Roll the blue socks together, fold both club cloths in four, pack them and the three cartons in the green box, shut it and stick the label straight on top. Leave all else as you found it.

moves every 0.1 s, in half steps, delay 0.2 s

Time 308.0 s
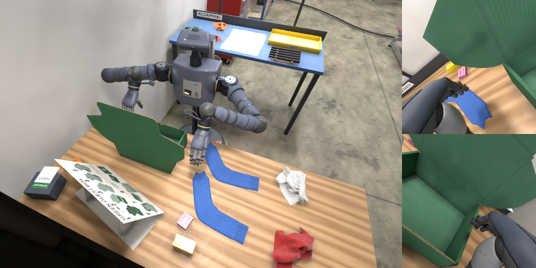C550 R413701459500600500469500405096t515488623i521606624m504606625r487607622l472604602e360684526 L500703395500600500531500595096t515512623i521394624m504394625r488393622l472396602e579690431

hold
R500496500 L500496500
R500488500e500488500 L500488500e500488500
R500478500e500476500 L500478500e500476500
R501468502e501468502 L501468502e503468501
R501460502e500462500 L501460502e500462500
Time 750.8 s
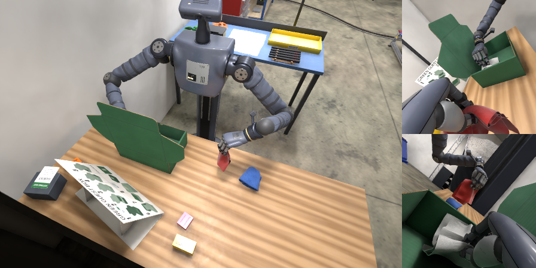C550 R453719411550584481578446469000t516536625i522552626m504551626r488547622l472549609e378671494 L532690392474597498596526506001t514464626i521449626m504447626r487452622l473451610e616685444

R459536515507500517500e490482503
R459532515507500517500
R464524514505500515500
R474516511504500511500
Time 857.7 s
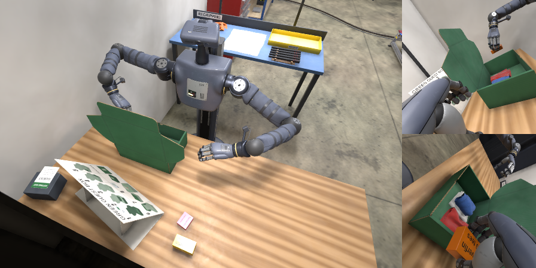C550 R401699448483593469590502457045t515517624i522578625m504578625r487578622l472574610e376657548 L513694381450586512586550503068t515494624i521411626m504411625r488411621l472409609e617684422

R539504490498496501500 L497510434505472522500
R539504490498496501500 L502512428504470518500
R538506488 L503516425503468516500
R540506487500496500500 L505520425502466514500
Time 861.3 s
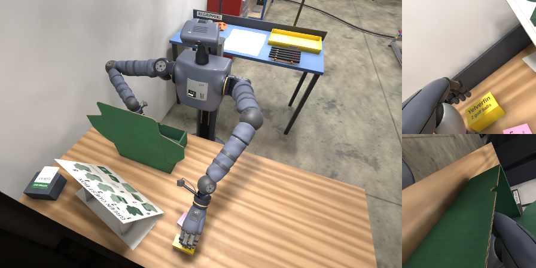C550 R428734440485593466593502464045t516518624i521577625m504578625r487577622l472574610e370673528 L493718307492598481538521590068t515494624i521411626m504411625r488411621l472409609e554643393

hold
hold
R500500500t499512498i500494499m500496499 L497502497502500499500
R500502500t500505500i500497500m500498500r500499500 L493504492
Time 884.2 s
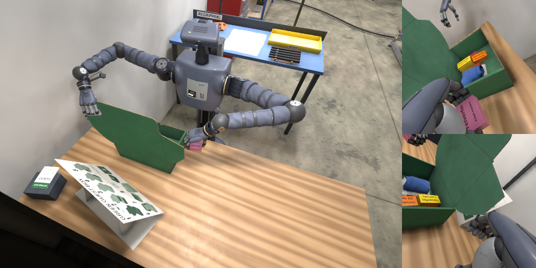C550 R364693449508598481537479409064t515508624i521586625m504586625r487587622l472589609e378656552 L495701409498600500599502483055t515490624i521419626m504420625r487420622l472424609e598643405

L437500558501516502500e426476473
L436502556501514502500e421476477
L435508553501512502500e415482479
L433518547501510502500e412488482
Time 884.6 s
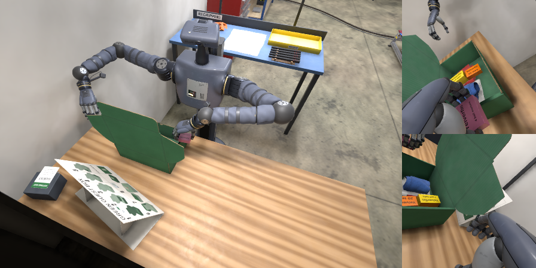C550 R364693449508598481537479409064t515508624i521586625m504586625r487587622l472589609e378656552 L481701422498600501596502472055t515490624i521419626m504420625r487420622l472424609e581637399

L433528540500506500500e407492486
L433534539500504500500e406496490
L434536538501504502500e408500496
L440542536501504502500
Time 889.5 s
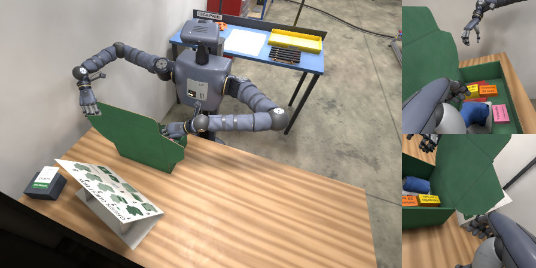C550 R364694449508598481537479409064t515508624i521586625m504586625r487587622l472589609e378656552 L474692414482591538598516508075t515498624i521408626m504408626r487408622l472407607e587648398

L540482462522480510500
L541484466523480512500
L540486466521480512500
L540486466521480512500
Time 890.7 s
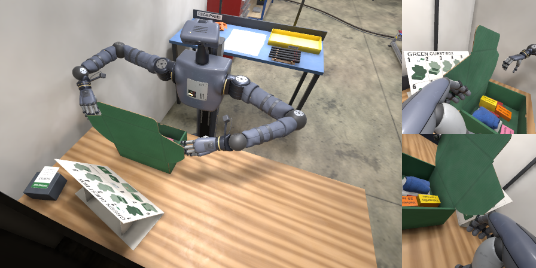C550 R365693449508598481537479409064t515508624i521586625m504586625r487587622l472589609e378655552 L494681395446563557582524551075t515498624i521408626m504408626r487408622l472407607e612661413

hold
hold
L499500503
hold
hold
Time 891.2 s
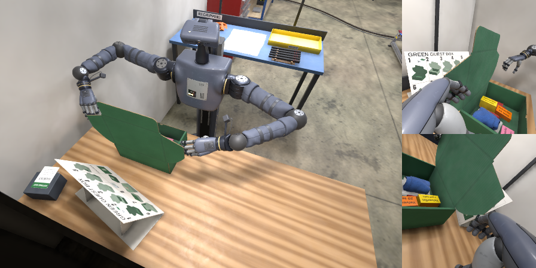C550 R365693449508598481537479409064t515508624i521586625m504586625r487587622l472589609e378655552 L494681395447563557582524551075t515498624i521408626m504408626r487408622l472407607e612661412

hold
B496500500
B485500500
B469500500
L503494510500500500500 B456500500
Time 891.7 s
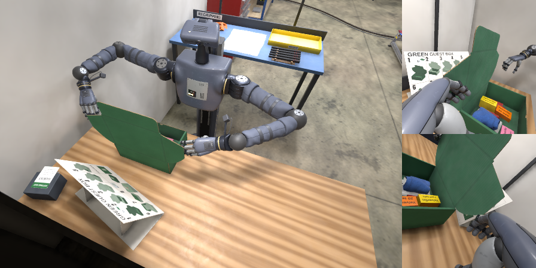C550 R365694450508598481537480409064t515508624i521586625m504586625r487587622l472589609e379655554 L494682396447563557583524551075t515498624i521408626m504408626r487408622l472407607e613661415

B449500500
B448500499
B453500499
B463500500
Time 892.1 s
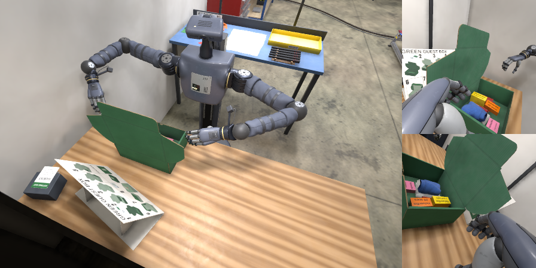C550 R372693469508598481537479409064t515508624i521586625m504586625r487587622l472589609e387655574 L501681416447563557583524551075t515498624i521408626m504408626r487408622l472407607e620661435

B478500500
hold
hold
hold
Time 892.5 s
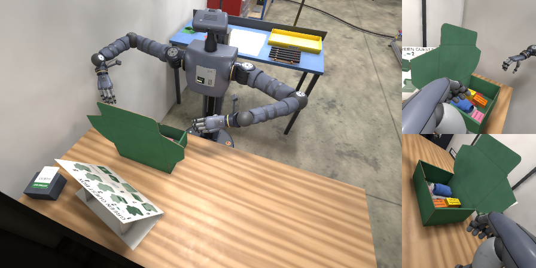C550 R377693483508598481537479409064t515508624i521586625m504586625r487587622l472589609e390655585 L506681429447563557583524551075t515498624i521408626m504408626r487408622l472407607e624661445

hold
hold
hold
hold
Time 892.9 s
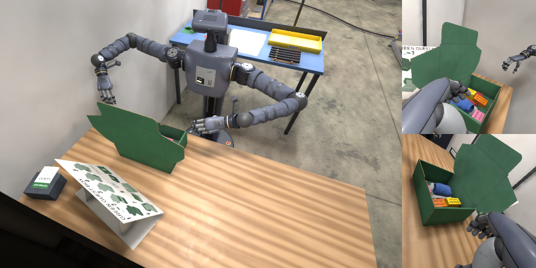C550 R376693481508598481537479409064t515508624i521586625m504586625r487587622l472589609e390655584 L505681427447563557583524551075t515498624i521408626m504408626r487408622l472407607e624661444

hold
hold
hold
R498498494501504496500t500505500i500495500m500495500r500495500l500495500 L501500496500494500500t500494500i500506500m500506500r500506500l500511502
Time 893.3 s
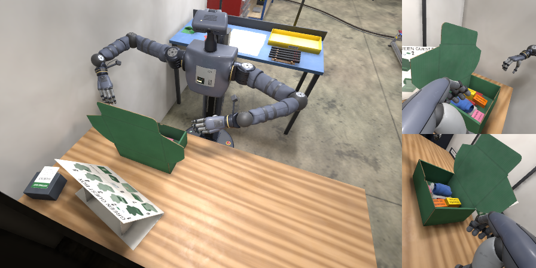C550 R376694481508598481537479409064t515508624i521586625m504586625r487587622l472589609e390655584 L505681427447563557583523551075t515498624i521408626m504408626r487408622l472407607e623661444

R496496487499510490500 L500500487502488499500t500488500i500511500m500512500r500512500
R495492478500516485500t500505500i500495500m500495500l500495500 L498498482504484499500i500511500m500512500
R493490473500520481500t500504500i500495500m500495500r500495500l500495500 L499498477506478498500t500495500i500506500m500507500r500505500
R493490471500522479500t500504500i500495500m500495500r500495500 L498498475506476498500t500496500m500501500r500504500l500503500
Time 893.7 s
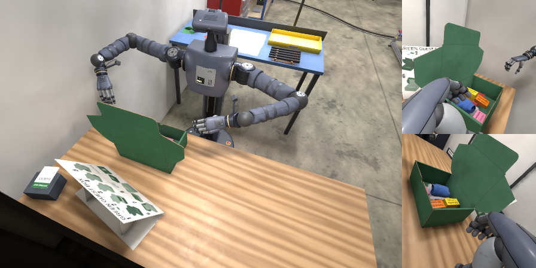C550 R376693480512597480531477408056t515511624i521582625m504582625r487583622l472584609e389656583 L505681425444562555580523556060t515491625i521416626m504416626r487416622l472417609e624660445

R491488471500524479500t500499500i500499500m500499500 L498498473504476499500t500499500i500503500m500503500r500503500
R491488471500524479500t500505500i500498500m500499500 L498498473504476499500t500497500i500504500r500503500
R493490471498522482500t500502500m500499500 L498498475506476498500t500497500i500502500m500502500
R493490471498522482500t500505500i500497500 L498500475506476498500t500489499i500505499m500503499
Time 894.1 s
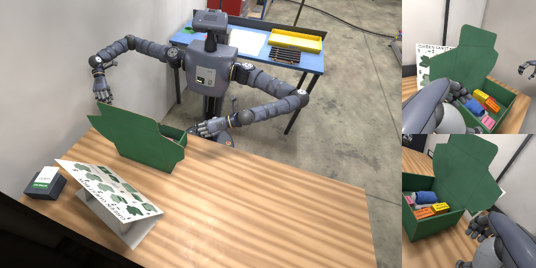C550 R375690473524594477510474404049t515514624i521578625m504578625r487578622l472580609e388657579 L504681420435561546568519570050t515486625i521420626m504421626r487421622l472420609e625657446

R493490471500522479500t501500500i499500500m499500500 L498500475506476498500t500498500i500502500m500501500
R493490471500522479500t500499500i500501500m500499500 L498498475504474499500i500501500e495454504
R493490471500522479500t500499500i500501500 L498498475504474499500
R493490473500524479500 L498498475506476498500i500499500e490458501
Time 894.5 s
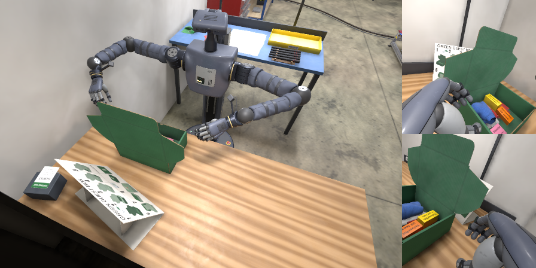C550 R374688467533590473493474404044t515518624i521576625m504577625r487577622l472580609e386659577 L504681414429560538556515581040t515479624i521425625m504423625r487422622l472420609e625653447

R493492473498524482500 L498498475506476498500e491476499
R493490471498522482500 L498498475506476498500e492488496
R493490471500522479500 L498498473506476498500
R493490473500522479500 L498498473506474498500
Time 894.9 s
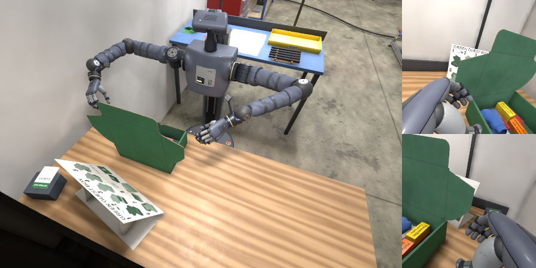C550 R372686460542584465469477408045t515517624i521577625m504576625r487577622l472580609e385661573 L503680408424560524538511592044t515483625i521423625m504423626r487422622l472420609e623644447

R495490472498522480500 L498498473506474498500
R493490473498522480500 L498496473506476498500
R493492473500522481500 L496496476504476499500
R493490471500524481500 L496498476504474499500
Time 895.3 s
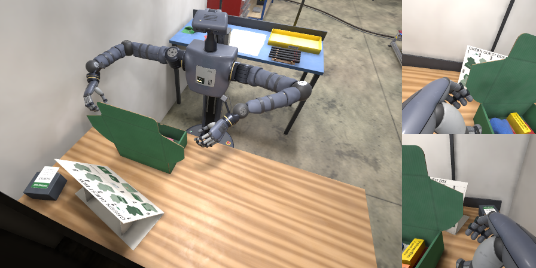C550 R371683454548577458453482414045t515517624i521577625m504576625r487577622l472580609e384662570 L503680402421560514522507597044t515483625i521423625m504423626r487422622l472420609e622646445

R495490470500524479500 L496498476506476498500
R495490472500522479500 L496496476506476498500
R493490471500520479500 L496498474504476499500e479488486
R492492463498512480500 L491498465503486503500
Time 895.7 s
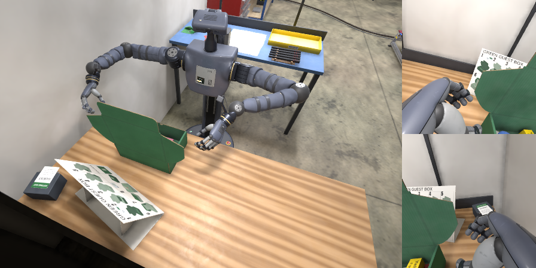C550 R369681446551568448435492425045t515517624i521577625m504576625r487577622l472580609e383664565 L502679395421561500502503600044t515483625i521423625m504423626r487422622l472420609e617646441

R489494453496502482500 L483498455504496505500
R484496444493490485500 L476500447503510510500
R482498438490480489500 L473498442502522512500
R487498441491476490500 L470500447500526513500e470488485
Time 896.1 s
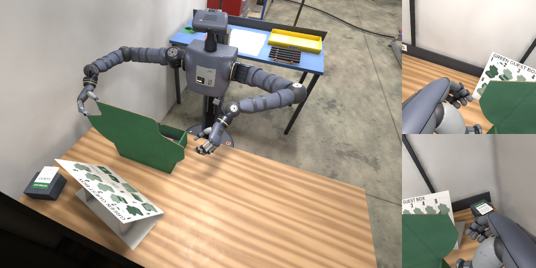C550 R367679437558559443430500429045t515517624i521577625m504576625r487577622l472579609e381669554 L499679387419559496494500600044t515483625i521423625m504423626r487422622l472420609e612645438

R495498447493476492500 L466498454500524513500e457470484
R517498457494478494500 L460494473499522509500e452474482
R541498466497480497500 L449492498497520505500e455498479
R547498476500482500500 L449498512499518503500e467514481
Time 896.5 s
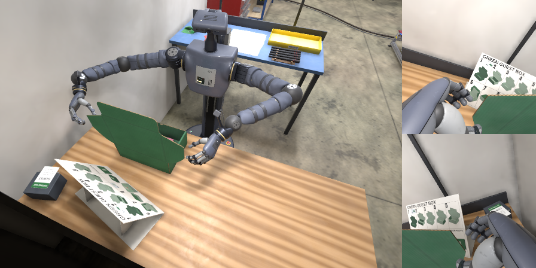C550 R366678425572551452444500417045t515517624i521577625m504576625r487577622l472580609e382674536 L491678376415551512513499599044t515483625i521423625m504423626r487422622l472420609e603641434

R537500484501486502500 L462500512500514500500
R522500489 L479500507500508500500
R508500498500498500500
R501498502
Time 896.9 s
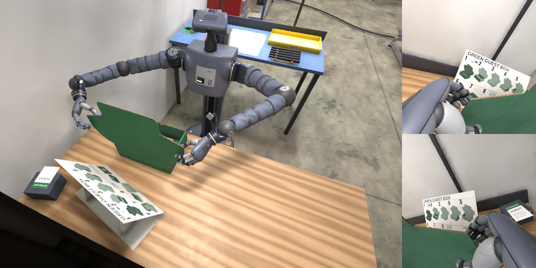C550 R375678420577550461455500411045t515517624i521577625m504576625r487577622l472579609e383675530 L481678379416550522525500597044t515483625i521423625m504423626r487422622l472420609e597645430

L501498502
hold
Rt500502500i500499500m500498500r500498500l500499500 Lt500498500i500502500m500502500r500502500l500501500
Rt500505500i500495500m500495500r500495500l500495500 Lt500495500i500505500m500505500r500505500l500505500
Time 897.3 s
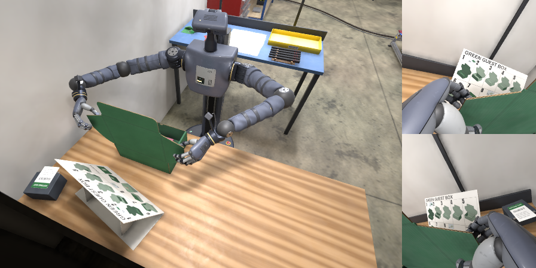C550 R375678420577550461455500411045t515517624i521577625m504576625r487577622l472579609e383675530 L481678379416550522526500597044t515483625i521423625m504423626r487422622l472420609e597645430

Rr500494500 Li500505500m500505500r500505500
Rt500505500i500495500m500495500r500494500l500495500 Lt500495500i500505500m500505500r500505500l500505500
Rt500504500i500495500m500495500r500494500l500495500 Lt500496500i500505500m500506500r500506500l500505500
Rt500504500i500495500m500495500r500494500l500495500 Lt500496500i500505500m500505500r500506500l500505500
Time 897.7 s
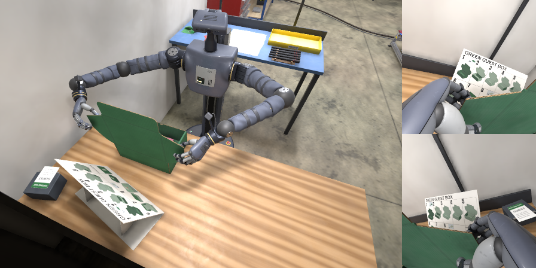C550 R375678420577550461455500411037t515521624i521573625m504572625r487572622l472575609e383675530 L481678379416550522526500597036t515479625i521428625m504428626r487427622l472425609e597645430

Rt500504500i500495500m500495500r500494500l500495500 Lt500496500i500506500m500506500r500506500l500505500
Rt500504500i500495500m500495500r500494500l500495500 Lt499495500i500506500m500506500r500506500l500505500
Rt500504500i500495500m500495500r500494500l500495500 Lt499495500i500506500m500506500r500506500l500505500
Rt500505500i500495500m500495500r500494500l500495500 Lt500495500i500506500m500506500r500506500l500506500
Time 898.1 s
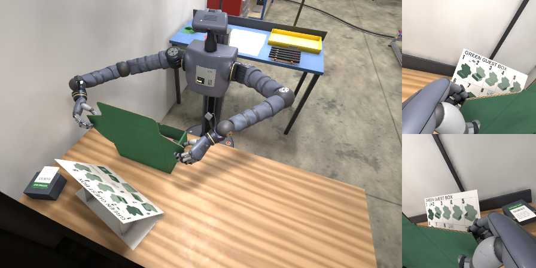C550 R375678420577550461455500411026t515525624i521567625m504566625r487565622l472569609e383675530 L481678379416550522526500597025t516474625i521434626m504434626r487434622l472430609e597645430

Rt500505500i500495500m500495500r500494500l500495500 Lt500495500i500506500m500506500r500506500l501506500
Rt500505500i500495500m500495500r500494500l500495500 Lt500495500i500506500m500506500r500506500l501506500
Rt500505500i500495500m500495500r500494500l500495500 Lt500495500i500506500m500506500r500506500l500506500
Rt499505500i500495500m500495500r500494499l500495500 Lt500495500i500506500m500506500r500506500l500505500
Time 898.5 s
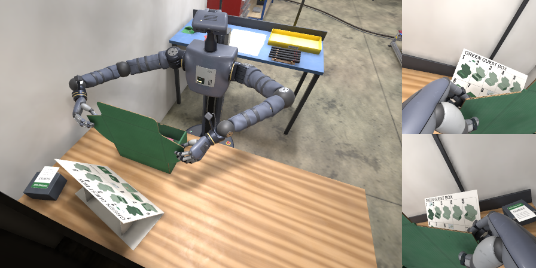C550 R375678420577550461455500411016t515530625i521562625m504561625r487559622l472564609e383675530 L481678379416550522526500597013t515469625i521441626m504441626r487440622l472437609e597645430

Rt499505500i500495500m500495500l500494500 Lt500494500i500506500m500505500r500505500l500505500
Rt500505500i500495500m500495500l500494500 Lt500494499l500505500
Rt500501500i500494500m500496500r500499500 Lt500494498i500503499m500502499r500502499l500508500
Rt501506498i500498499m500500499l501496500 Lt501488495i499506497m500503497r501504498
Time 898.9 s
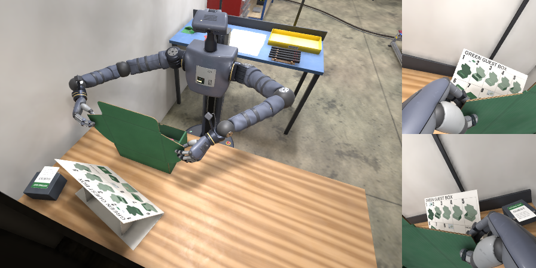C550 R375678420577550461455500411004t515536625i521555626m504554626r487553622l472556609e383675530 L481678379416550522526500597001t515464625i521448626m504448626r487447623l472444609e597645430

Rt501512495i500496497m500499498r501497499 Lt502482493i499508496m500505497
Rt502518493i499494496m500497497r501496498
Rt501516494 Li499509497m501505498
Ri499492497m500495498l500499500
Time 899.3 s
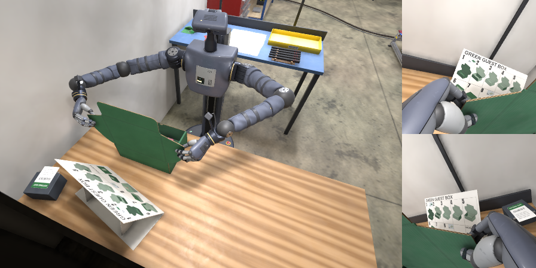C550 R375678420577550461455500411000t515538624i521552625m504553625r487553622l473552609e383675530 L481678379416550522526500597000t515462624i521449625m504448625r487448622l472450610e597645430

hold
Li500509496
Ri500493497
hold
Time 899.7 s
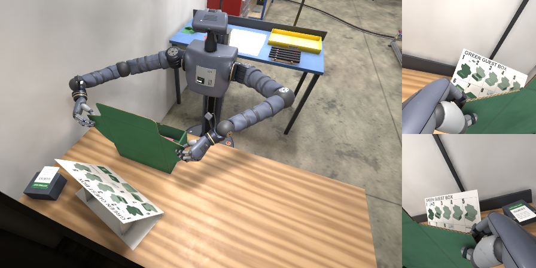C550 R376678420577550461455500411000t515539624i520552625m504552625r487552622l472551610e383675530 L481678379416550522526500597000t515462624i520449626m504449625r488448622l472451610e597645430

hold
R502500506500502500500 L503498503500498500500
R505500509500504500500 L505500509500494500500e502480506
R507500515500508500500 L505500515500492500500e504480507
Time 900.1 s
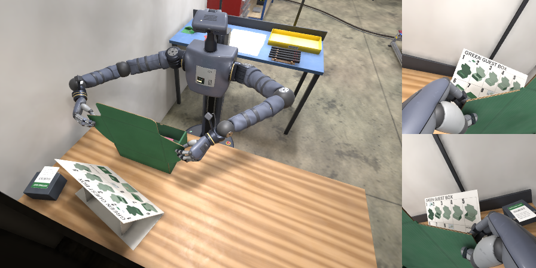C550 R376678420577550460454500411000t515539624i521552625m504552625r487552622l472551610e383675531 L481678379416550522525500597000t516462624i521449625m504449625r488448622l472451610e597644431

R508500518500510500500 L504500520502492499500e509486508
R508500518500512500500l501499499 L503502522502490499500e514508504
R509500516499514498500 L502500520500486500500e519528500
R511498515501516497500 L502498518500482500500e516538497
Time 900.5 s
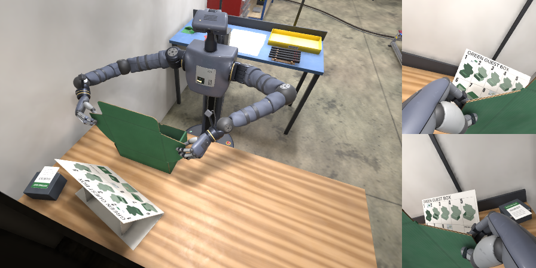C550 R377678423574550456449499414000t515539624i521552624m504552625r487553622l472551610e382675536 L482678382415550517520500598000t516462624i521450625m504449625r488448622l472451610e598641432

R513498513502518499500 L501498516501480502500e510532497
R514500512500520500500 L499498517501480502500e501524496
R514500512499520498500 L497500518501480502500i499508497l502501499
R514500510499518498500 L495500518501482502500
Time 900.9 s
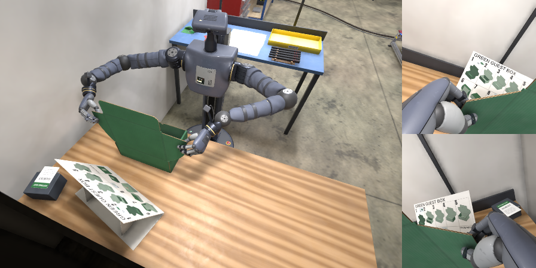C550 R379678426567550445437499423000t515539624i521552624m504553625r487553622l473550609e381672548 L483678385414550503504500600000t515462624i521450625m504449625r487448622l472451610e602648431

R516500510500518500500 L493498519502482499500
R516500510502520499500 L493500519502482499500
R517500507501520497500 L492498521501482502500
R517500507499518498500 L492498520501480502500
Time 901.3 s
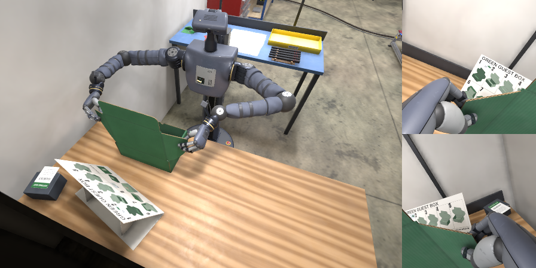C550 R381678428558550436426499433000t515539624i521552624m504552625r487553622l473550609e381669554 L483678388414550491490500599000t515462624i521449625m504449625r487448622l472451609e600651430

R517500507500518500500 L492500520500480500500
R520502508500518500500 L490500520502482499500
R521502508499518498500 L488500523502484499500
R518502505499516498500 L489500518500486500500
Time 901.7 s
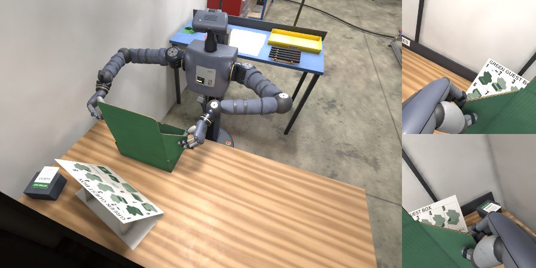C550 R383678430548550428417499444000t515539624i521552625m504552625r488552621l473550609e381667558 L482678391416550478475500597000t515462624i521449626m504449625r488448622l472451609e596651428

R513502502500510500500t501513495i499493497l500501500 L490500514500490500500i499509496r500502499l501499500
R508502499502504499500 L492500509
R504502499502502499500
hold
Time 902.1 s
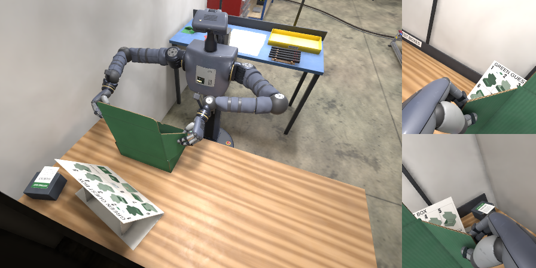C550 R386678431542550424413500451000t515539624i520553625m504552625r488551621l473551609e382667559 L481678394418550471467501594000t515462624i521448625m504449625r487449621l473451609e591651427

hold
R506502498500502500500 L494500506502498499500e492508496
R511502501500504500500 L490500509502496499500e487514494
R513502502499506498500 L490500514500494500500e479518492
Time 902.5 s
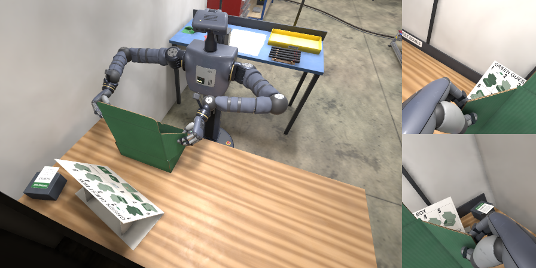C550 R386678431541550424412499452000t515539624i520553625m504552625r488551621l473551609e382667559 L481678394419550470466500594000t515462624i520448625m504449625r487449621l473450609e591652427

R516502503501508497500 L488502516500492500500e474514492
R518502503502510499500 L487502517500492500500e474512492
R519502500500510500500 L485502518500492500500i500510496r500500501l499500500e468514491
R519502500500508500500 L484500516502492499500e466514492
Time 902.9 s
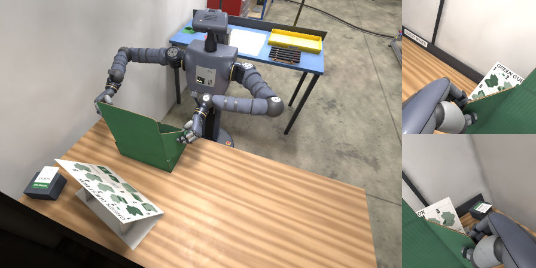C550 R389678432537550422409500458000t515539624i520553625m504552625r488551621l473551609e382667559 L480678397420550465460500592000t515461624i520448626m504449625r487450621l473450609e586655425

R519502500500508500500 L486500515502494499500t501484494r500501500e473516494
R515502500500506500500e499504490 L487502513500496500500m500504498r500503499e473518496
R512502498500504500500 L489502510500498500500e478518497
Rt499513495i500492497l500501500
